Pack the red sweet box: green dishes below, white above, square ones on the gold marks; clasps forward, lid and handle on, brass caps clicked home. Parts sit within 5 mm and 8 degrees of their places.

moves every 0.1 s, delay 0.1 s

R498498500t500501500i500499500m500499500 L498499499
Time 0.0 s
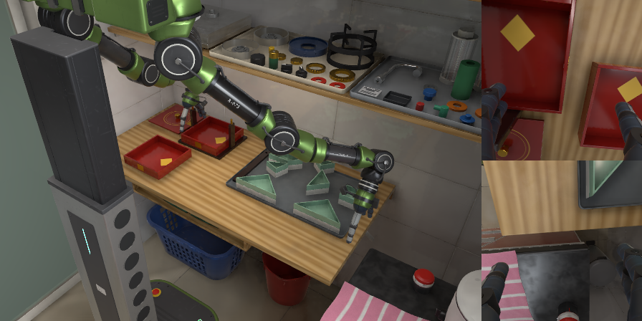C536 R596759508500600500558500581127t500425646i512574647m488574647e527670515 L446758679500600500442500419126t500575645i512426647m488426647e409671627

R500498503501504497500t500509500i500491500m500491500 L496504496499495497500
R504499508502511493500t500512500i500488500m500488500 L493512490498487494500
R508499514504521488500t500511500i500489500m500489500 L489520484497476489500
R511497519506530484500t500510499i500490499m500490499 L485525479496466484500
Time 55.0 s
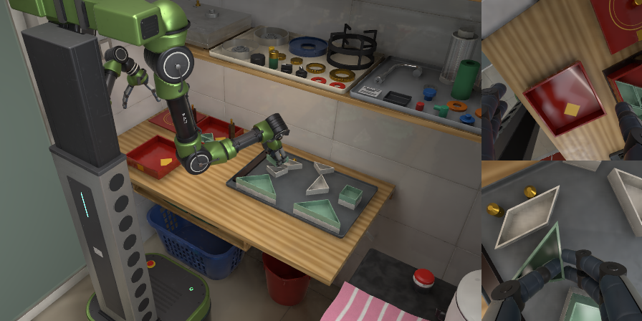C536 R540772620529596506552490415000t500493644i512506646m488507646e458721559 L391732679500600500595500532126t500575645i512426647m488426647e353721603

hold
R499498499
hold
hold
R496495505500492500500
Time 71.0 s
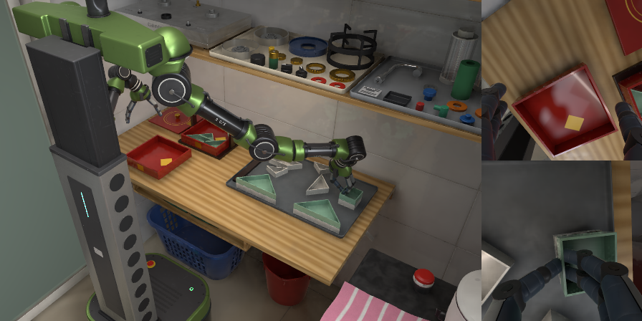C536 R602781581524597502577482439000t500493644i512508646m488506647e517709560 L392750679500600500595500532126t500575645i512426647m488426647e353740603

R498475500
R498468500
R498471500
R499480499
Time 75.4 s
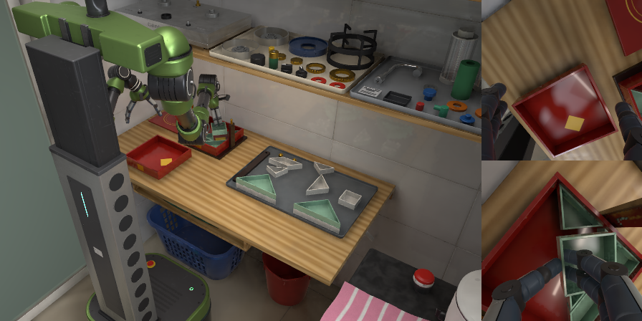C536 R474772698520597485514482403000t500493644i512507646m488506646e454725604 L391750679500600500595500532126t500575645i512426647m488426647e353740603

hold
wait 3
R501499498
hold
hold
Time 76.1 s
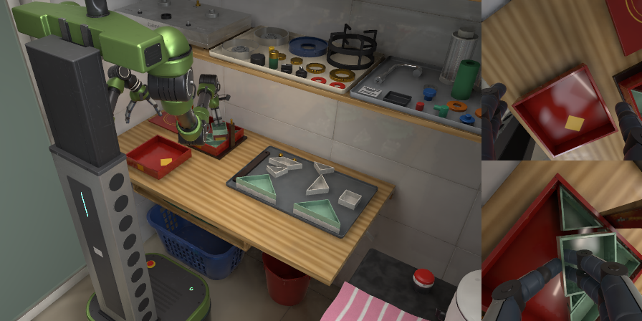C536 R475772698520597485514482403000t500493644i512507646m488506646e454725604 L391750679500600500595500532126t500575645i512426647m488426647e353740603

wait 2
R503503494499500500500
R506507489497500500500
R506513489
R504517492
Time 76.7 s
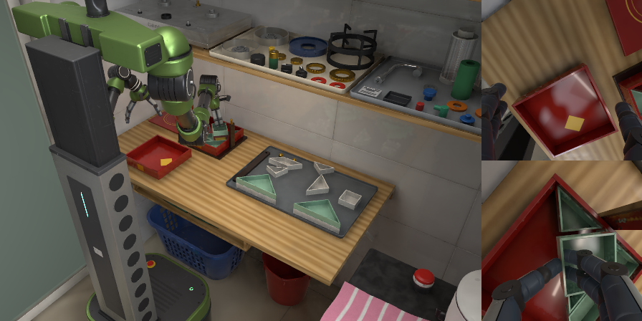C536 R476773697520597484514481403000t500493644i512507646m488506646e454726603 L391750679500600500595500532126t500575645i512426647m488426647e353740603

R501521496
R500522498
R500520499
R500516499
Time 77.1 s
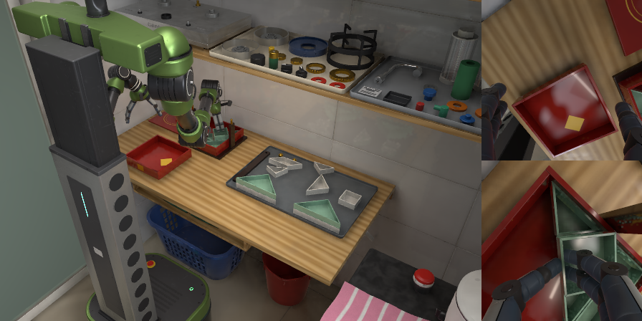C536 R476779695520596482514479403000t500493644i512507646m488506646e454726602 L391750679500600500595500532126t500575645i512426647m488426647e353740603

R500511498
R499506497
hold
hold
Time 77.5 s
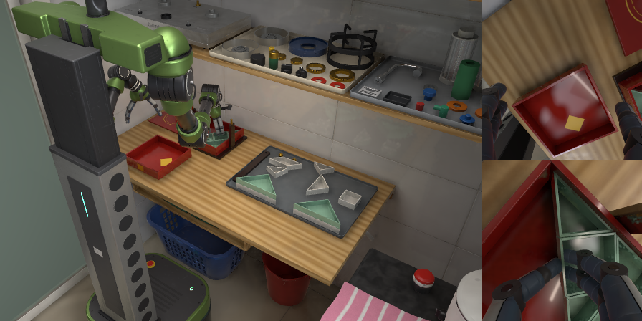C536 R476783695520596482514479403000t500493644i512507646m488506646e454726602 L391750679500600500595500532126t500575645i512426647m488426647e353740603

R500499499
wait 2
Rt500511495i500489495m500489495
Rt500499500i500499500m500499500
Rt500499500i500501500m500501500
Rt500498500i500503500m500503500
Rt500497500i500504500m500504500
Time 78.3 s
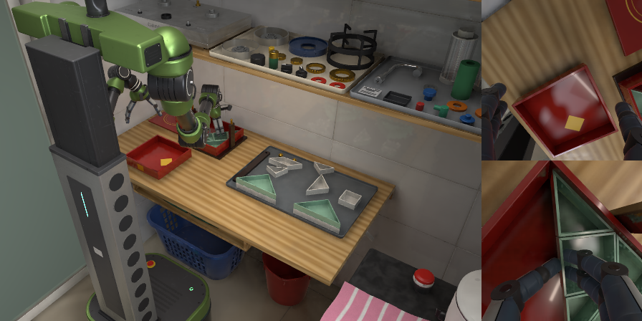C536 R476784694520596483514479403001t500491645i512509646m488508647e454727602 L391750679500600500595500532126t500575645i512426647m488426647e353740603

Rt500494500i500507500m500508500
Rt500493500i500505500
Rt500495500
hold
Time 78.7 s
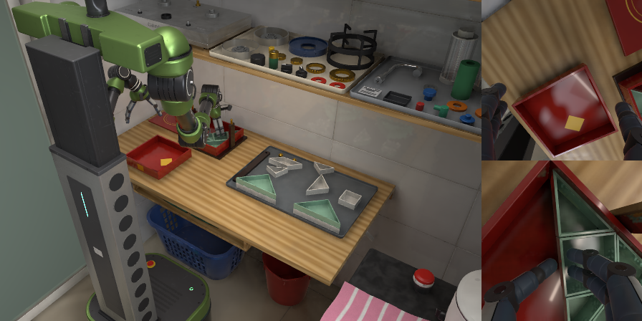C536 R476784695520596482514479403013t500485645i512515646m488515647e454727602 L391750679500600500595500532126t500575645i512426647m488426647e353740603

Rt500499501
R500492499
R500480499
R498466490500500501500
R494456475499501501500
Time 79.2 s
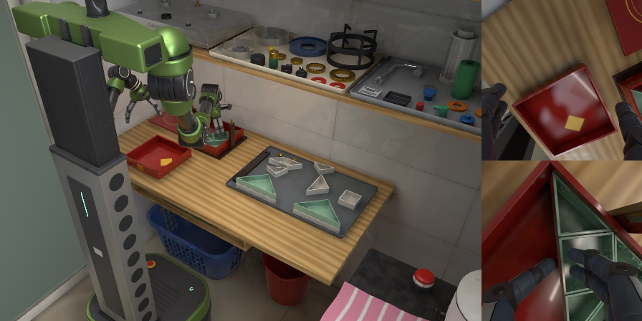C536 R476782695520596483514479403016t500483646i512515646m488516647e454727602 L391750679500600500595500532126t500575645i512426647m488426647e353740603

R492455456498501502500
R491461438497501503500
R497471425497501503500
R506481418496501504500
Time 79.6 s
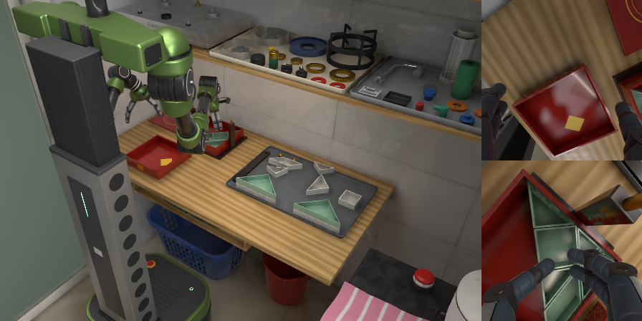C536 R474768684518597482514479403016t500483646i512515646m488516647e453731594 L391750679500600500595500532126t500575645i512426647m488426647e353740603

R518491417496501504500
R530499419496501504500
R538505422496501504500
R544509425496501504500
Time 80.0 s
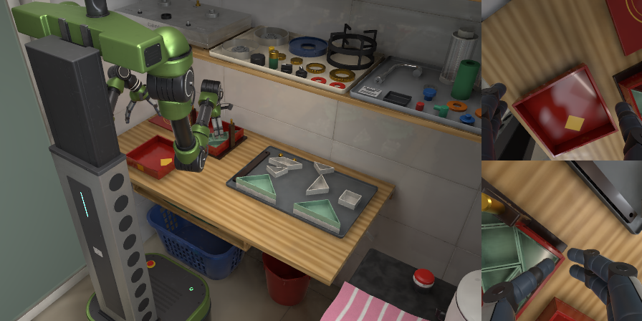C536 R477764659514597479514477404016t500483646i512515646m488516647e453738576 L391750679500600500595500532126t500575645i512426647m488426647e353740603

R548510427496501504500
R552510430496501504500
R554509433496501504500
R556507436496501503500
